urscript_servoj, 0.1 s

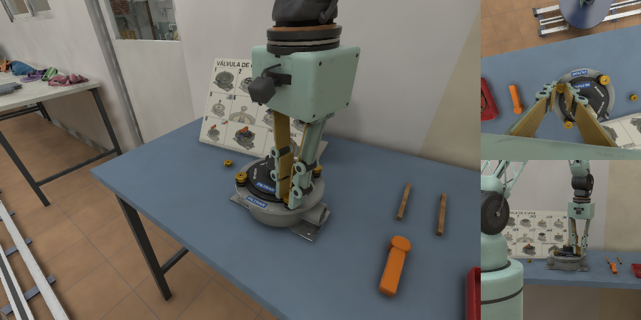R joints 32 35 120 0 25 167, 581 -344 121, 0 0 -100, 33 95 0, 22. Torso joints 157. Base. Camera 276 -490 406, 64 55 -54, 62 -78 -6
servoj([0.5590, 0.6182, 2.0927, 0.0017, 0.4319, 2.9121])
rq_move(223)
set_torso([0.157])
set_base([0.000, 0.000, 0.0000])

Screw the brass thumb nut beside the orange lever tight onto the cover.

servoj([0.5590, 0.6182, 2.0927, 0.0016, 0.4319, 2.9220])
rq_move(237)
set_base([0.000, 0.000, -0.0002])
